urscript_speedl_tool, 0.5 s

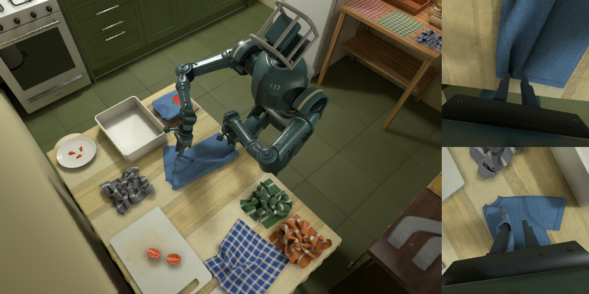R -196 1306 891, -28 93 -25, -42 12 90, 30. L 63 1363 976, 2 100 -3, -55 4 83, 24. Base. Camera 2180, 1 82 58, 100 -1 0

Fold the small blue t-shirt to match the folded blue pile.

speedl(in_tool([0.000, 0.000, 0.000, 0.00, 0.00, 0.00]), a=5) # right
rq_move(187) # right
speedl(in_tool([0.000, 0.003, 0.069, -0.02, -0.01, 0.00]), a=5) # left
rq_move(200) # left
set_base([0.000, 0.000, 0.000])
